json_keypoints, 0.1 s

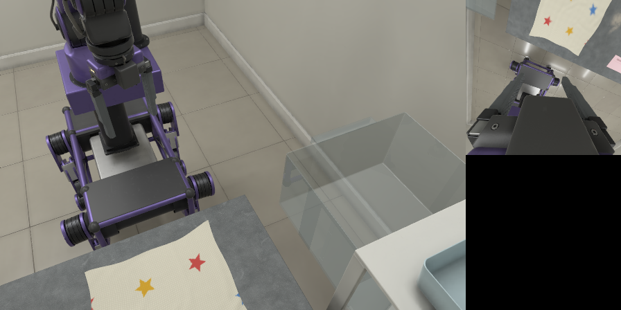R 464 22 1047, 0 0 -100, 31 -95 0, 80. Camera 1015 -22 1516, -62 28 -74, 42 91 0
{"arm": {"points": [464.6, 21.9, 1167.5, 448.7, 69.6, 1047.6, 479.3, -25.6, 1047.4]}}

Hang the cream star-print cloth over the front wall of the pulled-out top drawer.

{"arm": {"points": [490.3, 13.6, 1135.5, 466.9, 57.9, 1015.6, 512.7, -30.9, 1015.4]}}
